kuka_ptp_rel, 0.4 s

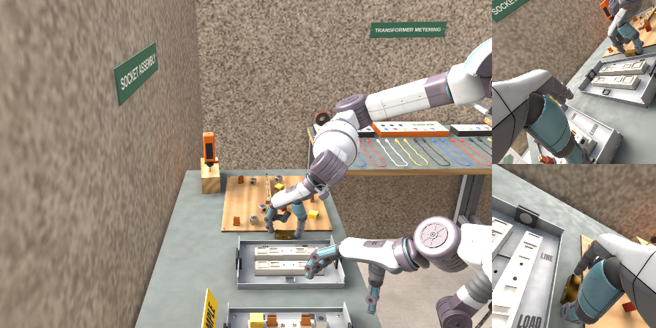R joints 81 31 -86 108 27 -87 90, 681 -11 880, 2 -1 -100, 98 -19 2, 41, tips 21 16 154, 21 100 155, 9 55 93. L joints 62 89 -70 131 25 -26 50, 556 345 971, 31 -4 -95, -84 45 -30, 119, tips 22 14 152, 30 -130 154, 6 -130 154. Torso joints 515. Base. Camera 698 1068 1592, 9 -91 -41, -100 -9 -1

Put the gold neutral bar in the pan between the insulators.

R: PTP_REL {A1 -0.37, A2 -0.03, A3 -0.10, A4 -0.27, A5 -0.41, A6 0.32, A7 0.05}
R: GRIP(41.1)
L: PTP_REL {A1 -0.01, A2 0.03, A3 -0.01, A4 0.04, A5 -0.06, A6 0.00, A7 0.06}
